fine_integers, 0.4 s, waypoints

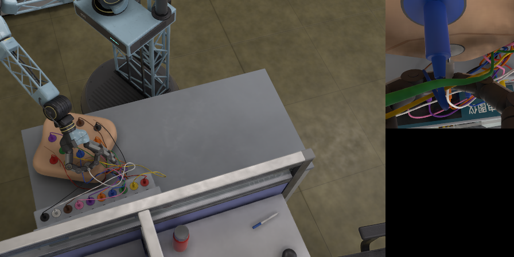R 626 467 107, 18 72 -67, -92 36 14, 5, tips 0 -16 157, 30 102 173, 0 12 160, -30 102 173. Base. Camera 952 1186 1811, -39 -28 -88, -67 74 6
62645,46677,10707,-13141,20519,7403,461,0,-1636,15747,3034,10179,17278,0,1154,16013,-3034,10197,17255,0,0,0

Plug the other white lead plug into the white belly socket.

62603,46493,10468,-13142,20527,7402,0,0,-1238,15632,3034,11386,16536,0,647,15791,-3034,11411,16569,1,0,-2
